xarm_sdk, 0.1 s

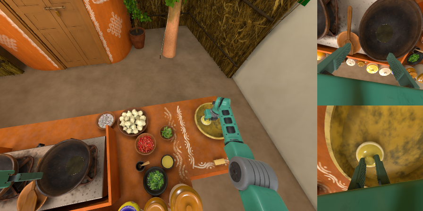R 513 -434 35, 0 0 -100, -16 -99 0, 24. L 310 520 335, 0 0 -100, 1 -100 0, 104. Base. Camera 264 -11 862, 46 -8 -88, -17 -99 0
right.set_servo_cartesian([513.4, -433.9, 35.0, -179.9, 0.1, -9.5])
right.set_gripper_position(194)
left.set_servo_cartesian([310.1, 519.8, 335.1, 180.0, -0.2, 0.5])
left.set_gripper_position(850)
base.move(0.0, 0.0, 0.0)

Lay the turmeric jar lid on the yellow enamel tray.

right.set_servo_cartesian([512.7, -433.5, 34.8, -179.9, 0.1, -9.5])
right.set_gripper_position(316)
left.set_servo_cartesian([309.9, 519.9, 335.0, 180.0, -0.2, 0.5])
